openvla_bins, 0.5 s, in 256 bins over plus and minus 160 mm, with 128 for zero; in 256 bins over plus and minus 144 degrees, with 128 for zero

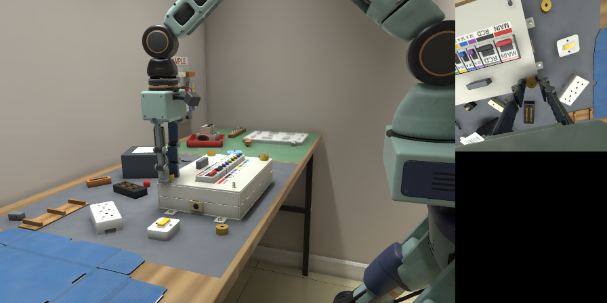R -134 44 778, 2 97 23, -35 23 -91, 33. Base. Camera 1093, -2 -97 -23

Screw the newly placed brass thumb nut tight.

128 128 127 127 74 115 62 128 128 128
